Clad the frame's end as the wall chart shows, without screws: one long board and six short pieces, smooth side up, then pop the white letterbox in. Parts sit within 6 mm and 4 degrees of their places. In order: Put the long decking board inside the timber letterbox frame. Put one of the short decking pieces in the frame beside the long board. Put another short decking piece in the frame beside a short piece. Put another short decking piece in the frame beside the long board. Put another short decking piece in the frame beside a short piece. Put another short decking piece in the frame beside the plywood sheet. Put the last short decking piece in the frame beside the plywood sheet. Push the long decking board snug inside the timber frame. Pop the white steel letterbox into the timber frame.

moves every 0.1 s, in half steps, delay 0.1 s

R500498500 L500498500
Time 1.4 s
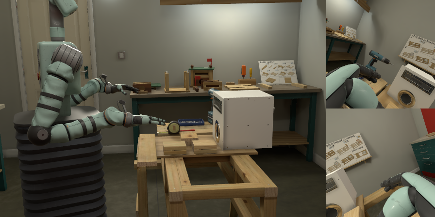C512 R490595601559532574579494439081t513490603i518589604m503590605e384590544 L456574690580530447444504417081t513510603i518411604m503411605e342595689

R500502500e494506511 L500502500
R500512500e483516531 L502512500e503514484
R500524500e479530540 L502524502e505528477
R502534500e481540541 L500536502e505540479
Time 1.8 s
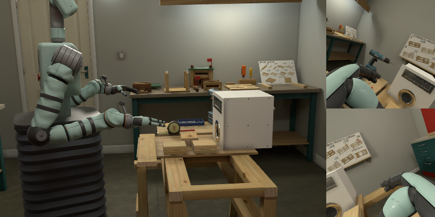C512 R490597601559532574579494439081t513490603i518589604m503590605e382592547 L456577690580530448444504417081t513510603i518411604m503411605e342597687

R502544500e483544539 L500546500e502544480
R500552502e483542539 L502552500e498542481
R500548500e487538530 L502548500500500502500e501540486
R500540500500500502500e493538521 L502542500e502540492
